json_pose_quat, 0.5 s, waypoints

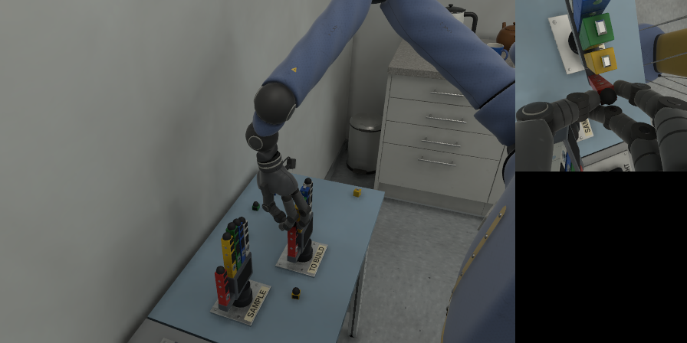R 590 -4 196, -22 -6 -97, -96 17 21, 0, tips 0 -12 173, 15 24 179, -15 -9 169. Base. Camera 176 768 941, 45 -70 -55, -85 -52 -4
{"arm": {"position": [0.590, -0.004, 0.196], "rotation": [0.107, 0.644, -0.756, -0.048], "gripper": 0.000, "thumb": [0.000, -0.012, 0.173], "index": [0.015, 0.024, 0.179], "middle": [-0.015, -0.009, 0.169]}, "base": [0.000, 0.000, 0.000]}

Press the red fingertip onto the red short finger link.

{"arm": {"position": [0.589, -0.002, 0.197], "rotation": [0.107, 0.644, -0.756, -0.049], "index": [0.015, 0.025, 0.179]}}
